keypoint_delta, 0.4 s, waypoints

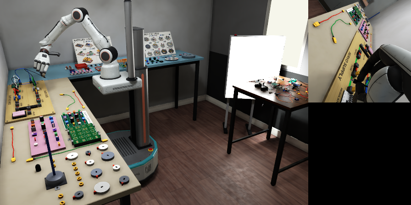R -882 559 1869, -27 91 -30, 43 -16 -89, 0, tips 23 54 154, 26 78 157, 9 64 89, -14 61 80, -31 59 72. Base. Camera 1516, -1 39 92, 100 2 0

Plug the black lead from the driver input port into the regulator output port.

R490522522408432474410436475t506517491i503484490m500499500r500500500l501500500 B500500500
